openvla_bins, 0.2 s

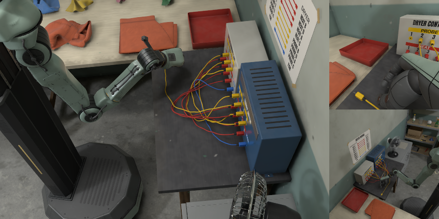R 25 -233 1615, -11 6 99, 97 -23 12, 9, tips 20 36 148, 21 75 150, 8 52 89, -13 48 80. Base. Camera 1222, -7 -59 -80

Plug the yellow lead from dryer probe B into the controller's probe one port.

118 127 140 150 135 145 19 128 128 128 128 128 128 128 128 128 128 128 128 128 128 128
